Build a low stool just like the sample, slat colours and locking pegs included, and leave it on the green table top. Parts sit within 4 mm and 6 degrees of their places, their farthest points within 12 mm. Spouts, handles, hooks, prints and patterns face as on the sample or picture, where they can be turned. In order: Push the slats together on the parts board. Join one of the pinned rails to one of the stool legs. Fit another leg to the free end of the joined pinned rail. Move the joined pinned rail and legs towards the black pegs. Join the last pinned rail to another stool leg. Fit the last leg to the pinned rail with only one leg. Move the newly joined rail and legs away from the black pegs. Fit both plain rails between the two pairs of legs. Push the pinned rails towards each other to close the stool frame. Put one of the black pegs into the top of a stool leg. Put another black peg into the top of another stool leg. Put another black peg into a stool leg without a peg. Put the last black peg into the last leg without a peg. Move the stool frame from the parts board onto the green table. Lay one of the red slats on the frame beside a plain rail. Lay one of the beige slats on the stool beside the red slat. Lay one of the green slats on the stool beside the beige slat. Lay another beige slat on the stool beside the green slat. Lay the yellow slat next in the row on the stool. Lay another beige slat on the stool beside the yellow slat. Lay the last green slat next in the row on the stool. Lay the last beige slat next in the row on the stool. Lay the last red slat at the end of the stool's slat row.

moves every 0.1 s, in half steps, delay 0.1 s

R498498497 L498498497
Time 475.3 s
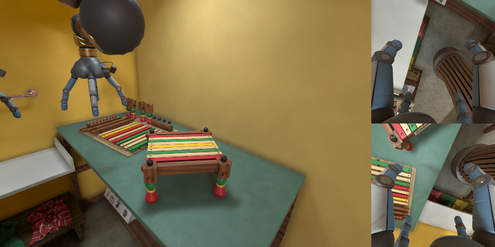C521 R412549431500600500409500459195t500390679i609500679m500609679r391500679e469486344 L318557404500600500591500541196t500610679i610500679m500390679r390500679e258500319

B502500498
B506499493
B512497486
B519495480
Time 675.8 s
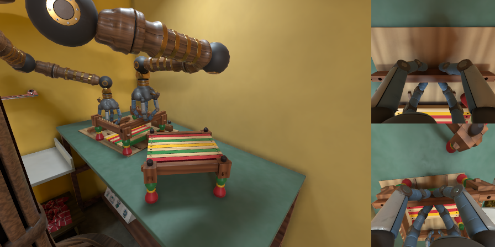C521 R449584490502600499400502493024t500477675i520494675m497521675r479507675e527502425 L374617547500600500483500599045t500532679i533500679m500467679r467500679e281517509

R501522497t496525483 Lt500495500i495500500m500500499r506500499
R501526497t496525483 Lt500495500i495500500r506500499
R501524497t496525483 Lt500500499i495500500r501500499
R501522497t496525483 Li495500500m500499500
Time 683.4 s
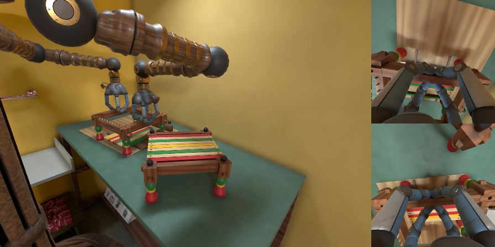C521 R449589490502600499400502494022t500478675i516491672m494520674r481510673e527505424 L395589531499600501464499593021t500519675i514510672m496478674r481488674e293505517

L498524497
L498524497
L498522497
hold
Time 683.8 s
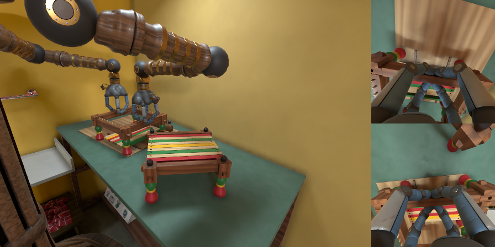C521 R449589490502600499400502494022t500478675i516491672m494520674r481510673e527505425 L396590531500600502464498593021t500519674i514510672m496478674r482487674e293506517

hold
L499524498500500500500
L499526498
L498528497502500499500t500479488i475490483m504530481
L498532497503500498500
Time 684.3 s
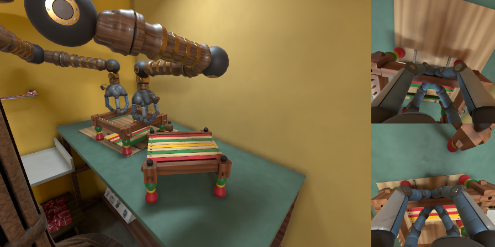C521 R449589490502600500400502494022t500478675i516491672m494520674r481510673e527505425 L396590531501600503463498593021t500518674i514510671m496478674r482487673e292506517

L499534498503502498500
L499536498502502499500
hold
hold
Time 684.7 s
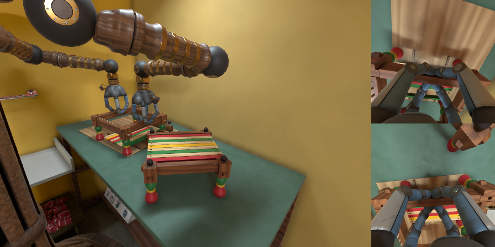C521 R449589490502600500400502494022t500478675i516491672m494520674r481510673e527505425 L396591531503600506462496593020t500518674i513510671m495478673r482487673e291507516

R500500500500500500500
hold
hold
hold
R500500500500500500500i474510482
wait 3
Rt500520488i474507482m504470480r529492480 L499530498t500481488i478492484m505528482r529512481
R500502500498498501500t500510495i487504493m503485492r515496492 L499520498498500501500t500491495i489495494m503514493r514505493
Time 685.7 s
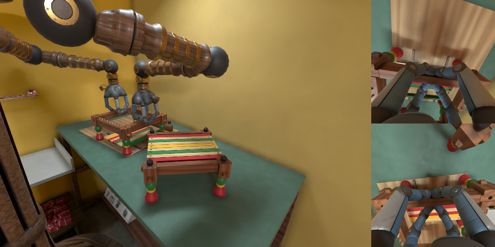C521 R449589490502600500400502495022t500478675i516491673m494520674r481510673e527505424 L396591531503600505462496593020t500518674i513511671m495478673r482487673e291507516

R501500497t500499500i500500501m500499500r501500500 L498506497497500499500t500501500i501499500m501500500r499501500
R501488497i501500500m500501500r499500500 L498492497t500502500i502499500m501499500r498501500
R499472498t500499500i502501500m500501500r499499500 L499478498t500502500i502499500m501498500r498502500
R501452502500498500500t500499499i502501499m501501499r499499499 L499460498t500502500i502499500r498502500
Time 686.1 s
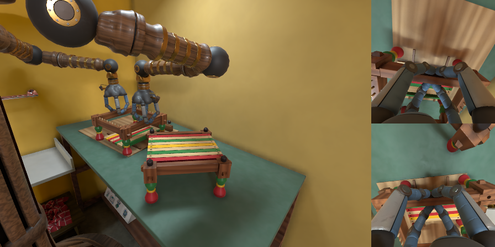C521 R449587490502600499400502494027t500476676i519490674m493523675r479511674e527504424 L396589531504600504462498593026t500521675i516511672m495475675r479486674e290506516

R505444509t500498499i503501499m501502499r497499499 L497448490t500503500i503499500m501498500r498502500
R520460544500498500500t500492502i511504503m503509502r490496503 L486452467500504500500t500511502i514495504m503489502r489507502
R533482584500496500500t500490503i514506505m504511503r488493504e481482531 L474468441498506501500t500512503i516493506m503489504r487509504e476482495
R529494610501494502500t500492503i512506505m504510503r490493504e465486549 L466482418497510502500t500510503i514493505r489509504e472488491
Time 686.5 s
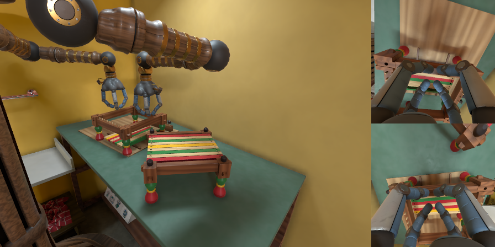C521 R453578500502600499400502492041t500469677i528495676m496530676r471506676e526498428 L392579524504600504464498593044t500531677i527506675m498467676r470493676e286501515

R513494618501494502500t500495502i508504503m503506502r493495503e452492561 L464490399497512504500i509495503m502497502r494506503e474496490
R483496617501494502500t500497501i505503501m502504501e433498574 L481494387497514504500t500503501i505497502m501499501e496504497
R456502609503494501500i503502501m501502501r498498501e420502582 L504496383495516503500r498502501e524512507
R441510592r499499500e416508575 L534498389495516503500i502499501e560518521
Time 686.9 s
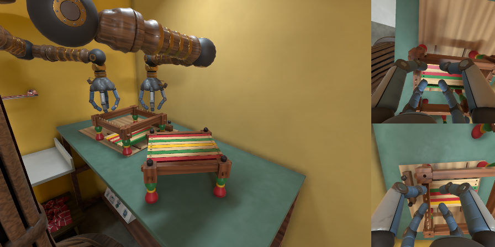C521 R451577526500600498401500487053t500464679i536500678m499536678r464501679e512497444 L388577501502600502475498597053t500536679i535501678m500464679r464499679e284502514

R440518573504496500500r499499500e422512562 L556504400495516503500e590518530
R460530543e447518536 L560516419495512503500
R484540516e472524516 L551526440497508502500
R496542500503500501500e488526502 L531532465498506501500
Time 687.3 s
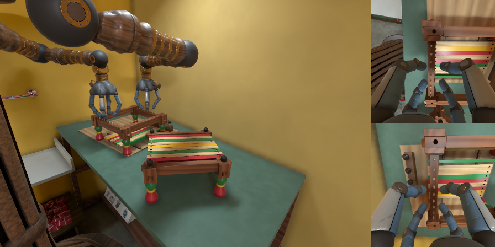C521 R442584538500600499401500485053t500464679i537500679m499536679r464500679e500500452 L400580483500600500484501599053t500537679i536500679m500464679r464499679e303506520

R498540497e491524500 L510536485
R498534497 L500538496
R498528497 L499536498
R501514497 L499530498
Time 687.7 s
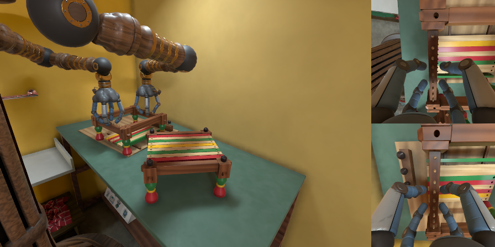C521 R441592538499600499401499485053t500464679i537500679m499536679r464500679e499504452 L401589482500600499485501599053t500537679i536500679m500464679r464499679e304511519

R501504497 L501524497
L501514497
L501504497500500500500
L501498497
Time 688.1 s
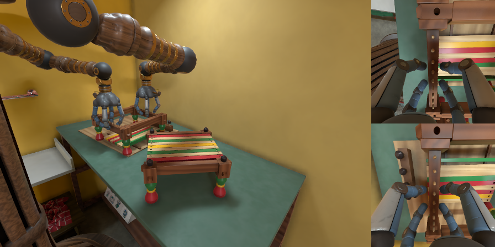C521 R441592538500600499401499485053t500464679i537500679m499536679r464500679e499505452 L401592482500600499485501599053t500537679i536500679m500464679r464499679e304513518

hold
hold
R500498496 L502498499
R499498494 L503498501
R498498492 L505500504
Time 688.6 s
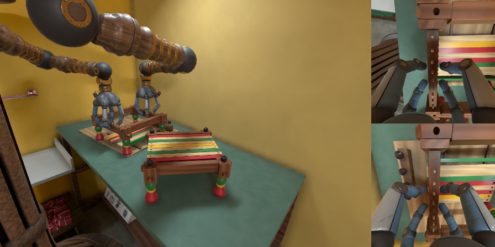C521 R441592537500600500401500485053t500464679i537500679m499536679r464500679e499505452 L401592482500600499485501599053t500537679i536500679m500464679r464499679e304513518

R495498491 L506500506
R494498490 L506498503
R494500490 L507498505
R496500489 L507500508m499500500
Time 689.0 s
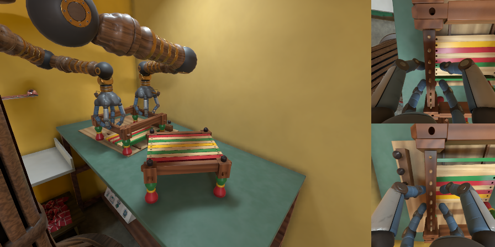C521 R440592536500600500401500485054t500463679i537500679m499536679r463499679e500505452 L402592483500600499485501599055t500537679i539499679m502462679r464499679e305513519

R495500487 L507500508
R492500486 L509500509i497503499m497503499
R491500484 L510500510i495504499m496504499
R491500484t500503499r503504499 L508500510i494506498m494505499
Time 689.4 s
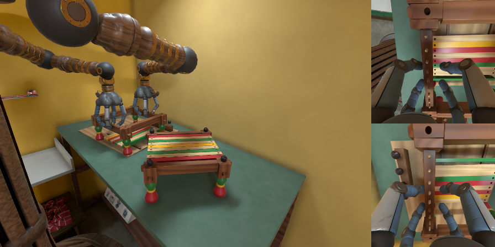C521 R439592535500600500401500485057t500460680i537500679m499536679r461497679e501505451 L403592485500600498485502599057t500537679i541496680m504460680r464499679e305512519

R491502484t500505499r503505499 L509500511i492507498m493506499
R492502486r503505499 L509500511m492507498
R492502486t500507498r504506499 Li490508497m492508498
R492502486 L508502510i489509497m491509497
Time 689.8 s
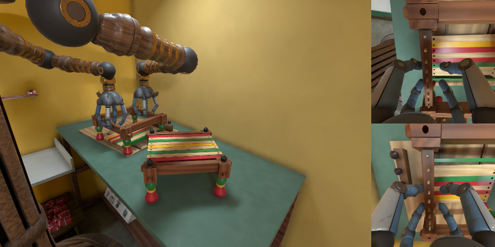C521 R439592534500600501401500485058t500459680i537500679m499536679r461497679e501505451 L404592485500600498485502599059t500537679i542495680m505458680r464499679e306512519

Rt500509497r505507498 Li488510496m490510497
Rr505508498 Li487511496m489511496
Rt500510497r506508498 Li486511495m488512496
Rt500507497i503500500m501504500r503509498 Lt500504500i489512495m488509496r496501500
R494502490t500501497i509500500m501509500r496509498 L506500506t500509500i495513495m487503496r491501500
R498502492t500498497i510500500m500510500r494509498 L503500501t500509500i497514496m486501496r490500500
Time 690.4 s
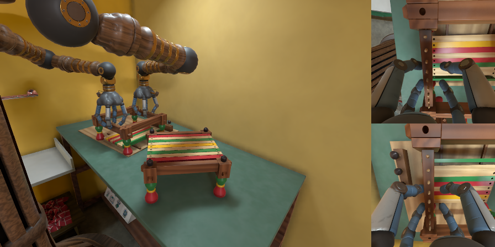C521 R439592534500600500401500485061t500459679i540500679m500540679r460499679e501505451 L404592485500600498485502599062t500541679i541497679m504459679r460500679e306512519

R503500496t500497497m500507500r493509498 L500498496i498514496m486499497r493500500
R507498501t500498498r496507499 L498496492i499512498m488499498
R509498504t500498500r497504500 L494496490i500508498m492499499
R510500506t500497501i497500499m500498500r499499500 L493498488502500499500i501506499m494499499
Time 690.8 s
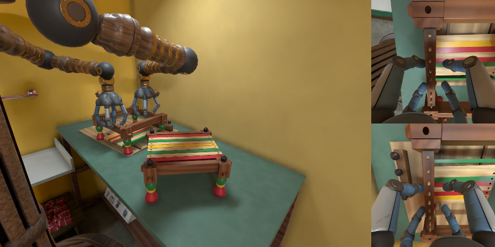C521 R440592535500600500401500485071t500456677i547500679m500547679r453507677e501506451 L403592483500600499485501599070t500546679i542508676m491457676r453500679e305513518

R510500506t500504500i488500496m500488497r509495498 L492498486i502505500m500498500
R506498503t500512497i478500492m500478492r520494494 L493498488i503495502m508497502
R504492500t500498501i502500500m500501500r499496501e497492504 L498494492i504490503m511497503
R503486498i511500503m500511503r492498503 L500488496i503490502
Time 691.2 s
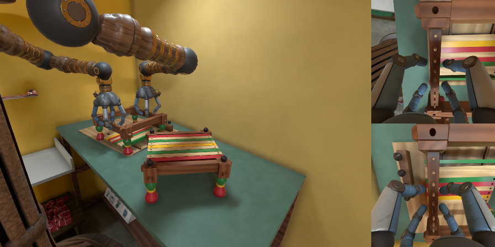C521 R442592536499600499401499485051t500462676i532500674m500532674r464501675e501505451 L402591482501600499485501599073t500546679i545506678m496454678r453500679e304513518

R502476499t500492503i514500505 L500476496
R501466497 L500466496
R501460497r499500501 L501462497
R501464497i501500500 L501466497
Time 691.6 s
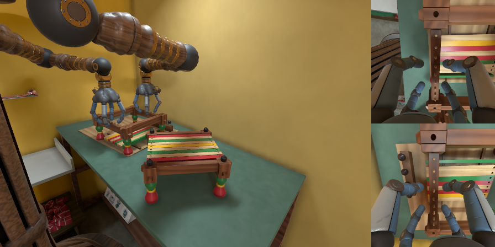C521 R442585536500600500401500485073t500454679i546500679m500546679r453500679e502502451 L401585481501600499485501599074t500546679i546501678m500453679r453500679e304510519

R501478497 L501478497
hold
hold
hold
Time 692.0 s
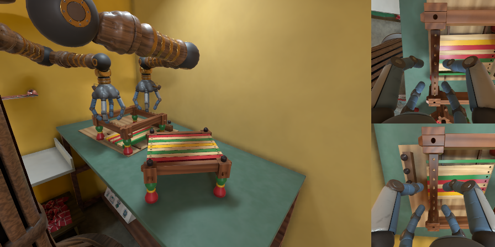C521 R442583536500600500401500485073t500454679i547500679m500546679r453500679e502500451 L401582482501600499485501599074t500546679i546501678m500453679r453500679e304508520

hold
hold
R501484497t500506500i495500500m500495500r506500500 L506498510t500495500i495499500m500506500r506500500
R506474499t500511500i489500500m500490500r512500500 L516496528t500489500i490499500m500512500r511500500
R538478502t500512500i488500500m500489500r513500500e511482496 L528496551t500488500i489500500m500513500r512500500
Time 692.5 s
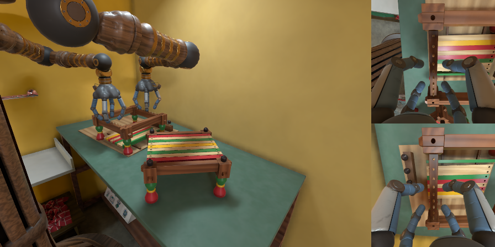C521 R442580536500600500401500485063t500459679i542500679m500542679r458500679e502499451 L403582485501600499485501599064t500541679i542500679m500458679r458500679e305508520

R575488506498498501500t500512500i488500500m500488500r513500500 L539494574t500488500i489500500m500513500r512500500
R604500511t500505500i493500500m500489500r506500500 L548492590500498500500t500495500i490500500m500506500r505500500e525482509
R616514511500498500500t500505500i495500500m500495500r506500500 L553492599t500495500i495500500m500506499r506500500e534478511
R612526511502498499500t500501499i498500499m500499499r503500499 L555492602t500497500i496500500r505500500
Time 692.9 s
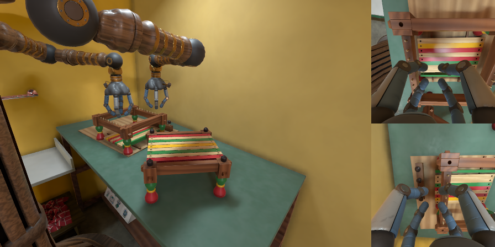C521 R463580539499600499401499484040t500470679i531500679m500530679r470500679e509498446 L413581504500600498484502599042t500531679i530500679m500469679r468500679e310504522

R593536507502498499500t500509496i488500495m500490495r513500494 L553492603t500493497i491500496m500512495r511500495
R559550504t500501500i498500500m500498500r501500500 L551490604t500499500i498500500m500502500r502500500
R525558500t500504498i493500497m500493497r507500497e491528500 L551490604503498498500t500494497i491500496m500508496r509500496e557486507
R506550499t500511495i484500492m500484492r517500492e487522505 L551492604t500488494i483500491m500516491r518500491e563484506
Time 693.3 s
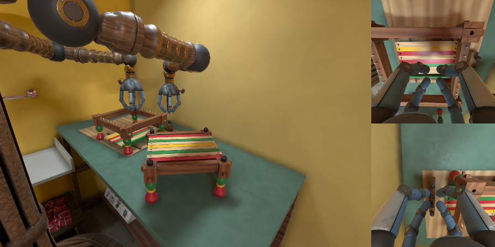C521 R477591540499600499401499483031t500474677i525500677m500525677r476500677e511503443 L425579528500600498484502599030t500526677i525500677m500476677r475500677e321501524

R501534497t500498502i503500502m500503502r496500502e487520505 L551492604t500502502i503500502m500496502r497500502e569488505
R498518497e491512505 L553492603t500507504r490500505e576490501
Rt500492504 L554494601504498500500e583494497
L550502594e586498493
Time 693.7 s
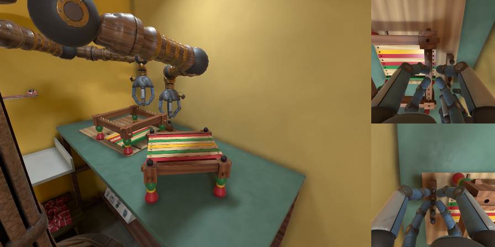C521 R478596540500600499401500483034t500473679i526500678m500526678r474500679e511505443 L437578552500600498483502599034t500527679i526500678m500474678r474500678e337498524

L541516582e581504489
L525538553
L510554522
L502550503
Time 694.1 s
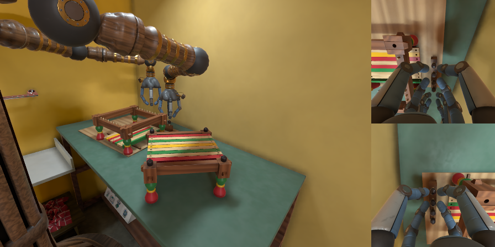C521 R478596540500600499401500483036t500473679i528500679m500528679r473500679e511505443 L444586565500600498483502598036t500528679i527500679m500472679r472500679e349501522

L499534498
L498518497
hold
hold
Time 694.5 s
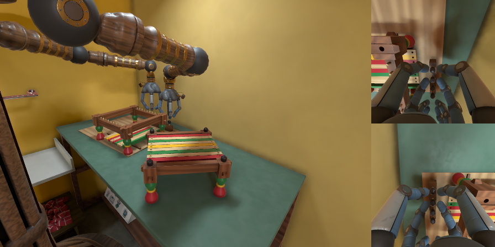C521 R478596540500600499401500483036t500473679i528500679m500528679r472500679e511505443 L444591565500600500483500598036t500528679i527500679m500472679r472500679e349504521

hold
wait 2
R497498499 L496496497
hold
hold
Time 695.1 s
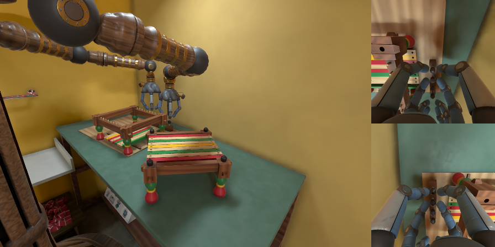C521 R477596540500600499401500483036t500473679i528500679m500528679r472500679e510505443 L443591565500600500483500598036t500528679i527500679m500472679r472500679e349504521

R498498497
hold
R499504498
R497516499
R496528500
R496534497
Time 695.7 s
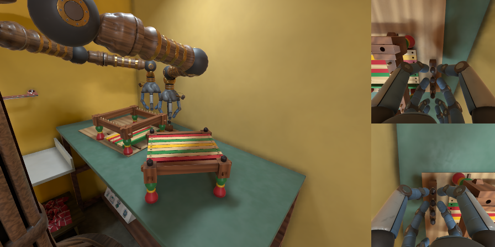C521 R477599540500600499401499483036t500473679i528500679m500528679r472500679e509507443 L444591565500600500483500598036t500528679i527500679m500472679r472500679e349504521

R498532497502500499500
R499526498
R499516498
hold
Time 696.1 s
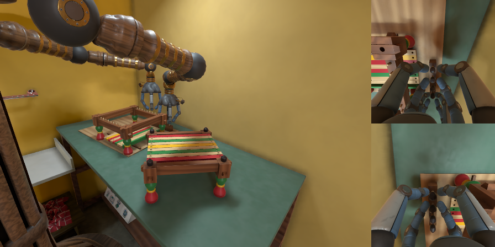C521 R477606540500600500401500483036t500473679i528500679m500528679r472500679e508511443 L444591565500600500483500598036t500528679i527500679m500472679r472500679e349504521

hold
hold
Rt500505500i495500500m500495500r505500500 L503504494
L509508491
Rt500505500i494500500m500495500r506500500 L516516484
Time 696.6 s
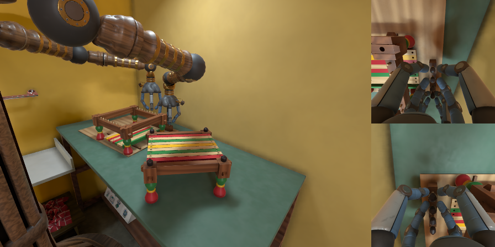C521 R477606541500600500401500483031t500475679i526500679m500526679r474500679e508511443 L444591564500600500483500598036t500528679i527500679m500472679r472500679e350505521

Rt500505500i494500500m500495500r506500500 L522520481
Rt500505500i494500500m500495500r506500500 L518516483e530506492
R498496497t500505500i494500500m500495500r506500500 L511510487
R498482497i499500500m500494500r502500500
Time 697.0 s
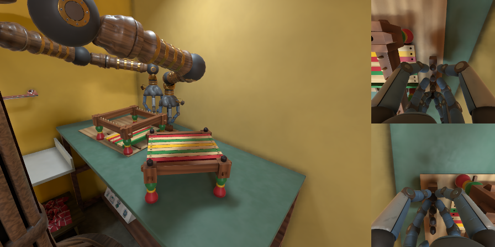C521 R477606541500600500401500483020t500481679i520500680m500520679r481500680e508511443 L448595561500600500483500598036t500528679i527500679m500472679r472500679e354506520

R499466498t500507496i489500493m500489494r512500493
R499444498t500514491i478500486m500479487r523500486e505472504
R498428497t500520487i470500480m500472480r530500480e507462505 L499498498
R498420497i472500482e506462506
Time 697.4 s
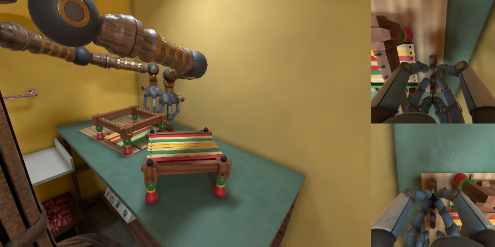C521 R477597540500600500401500483016t500483679i518500679m500518679r482500679e511505443 L449596561500600500483500598036t500528679i527500679m500472679r472500679e354506520

R498420492e506464506
R493418483e513464495
R488416470e519462489
R480420447e529464477
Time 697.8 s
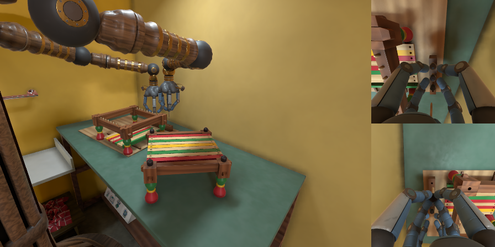C521 R476579538500600501401500483015t500483678i517500678m500518678r483500679e516495440 L449596561500600500483500598036t500528679i527500679m500472679r472500679e354506520

R473426426e536470466
R470440414e535478464
R468460415e531490465
R479488441e516502480
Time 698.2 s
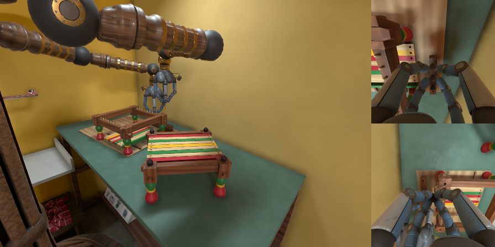C521 R470564522501600501401501483015t500483678i517500678m500518678r483500679e525489431 L449596561500600500483500598036t500528679i527500679m500472679r472500679e354506520

R488508470e505508493
R492512490
R496504497
hold
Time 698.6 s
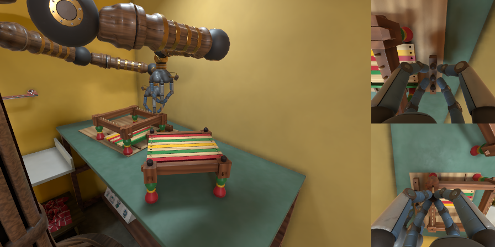C521 R468565516500600500401500483015t500483678i517500678m500518678r483500679e526490429 L449596561500600500483500598036t500528679i527500679m500472679r472500679e354506520

R498498497498500501500
hold
hold
R497502499 L497502499
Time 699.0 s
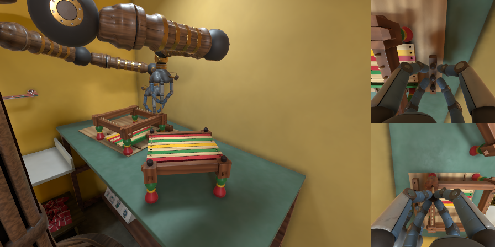C521 R468565516499600499401499483015t500483678i517500678m500518678r483500679e526490429 L449596561500600500483500598036t500528679i527500679m500472679r472500679e354506520

R497506499 L497506499
R497508499 L497508499
R499508498 L495506498
R499508498i473499482m501474482 L495506498
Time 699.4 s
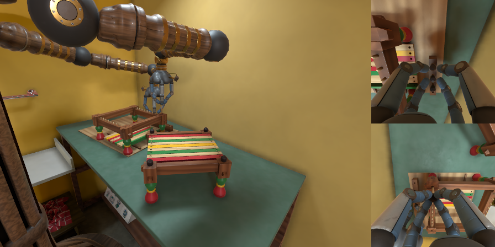C521 R468567516500600499401499483015t500483678i517500678m500518678r483500679e526491429 L449598561500600500483500599036t500528679i527500679m500472679r472500679e354507519

R499508498 L497506499
R496510497 L497508499
R496510497 L497508499
R499508498 L497508499
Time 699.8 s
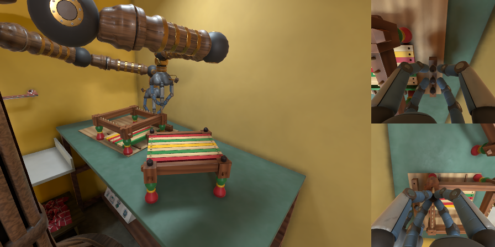C521 R468569516499600499401499483015t500483678i517500678m500518678r483500679e526493429 L448600561500600500483500598036t500528679i527500679m500472679r472500679e354508519

R499508498 L498506497
R499510498 L498506497
R498510497 L499508498
L499508498
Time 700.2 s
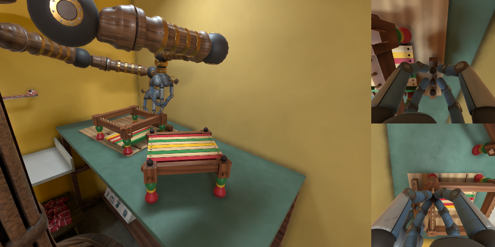C521 R468570516500600500401500483015t500483678i517500678m500518678r483500679e526494429 L448601561500600500483500598036t500528679i527500679m500472679r472500679e354510519

R499498498 L499496498
hold
hold
Ri473498483r528501481
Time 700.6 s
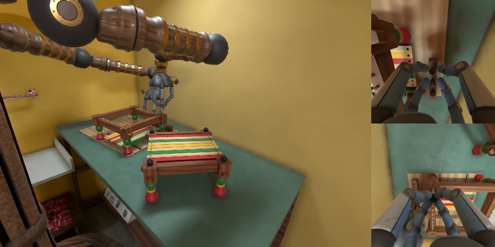C521 R468570516500600499401499483015t500483678i517500678m500518678r483500679e526494429 L448602561500600500483500598036t500528679i527500679m500472679r472500679e354510519

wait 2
R499510498t500521486i470498480m501470480r531501478 L496508497
R499522498t500523485i468498478m501468478r534501476 L496516497
R498534497i467498478 L499520498500502500500
R500540496i467498477m501467477r534500476 L500518500
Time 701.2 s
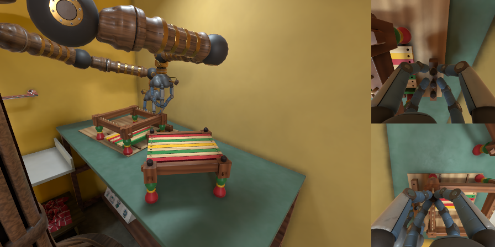C521 R468572516500600500401500483015t500484678i517500678m500518678r483500678e526496429 L448604561500600500483500599036t500528679i527500679m500472679r472500679e355511518

R501540497
R499536498 L499502498
R498534497
R498532497e495514503
